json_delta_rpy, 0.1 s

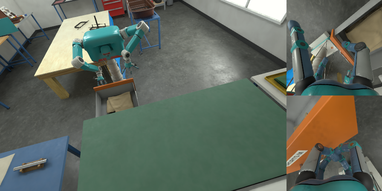R 376 -144 130, 73 2 -68, -68 -10 -73, 0, tips 0 5 93, 5 0 104, 0 7 105, -4 0 104. L 427 219 302, 0 0 -100, 99 14 0, 53, tips 0 34 123, 93 0 112, 0 -33 123, -92 0 112. Base. Camera 1572 240 1190, -65 4 -76, 20 97 -12

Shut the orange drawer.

{"right": {"position": {"x": 0.0, "y": 0.0, "z": -0.6}, "rotation": {"roll": 0.0, "pitch": -0.1, "yaw": 0.2}, "grip": 0.02}}
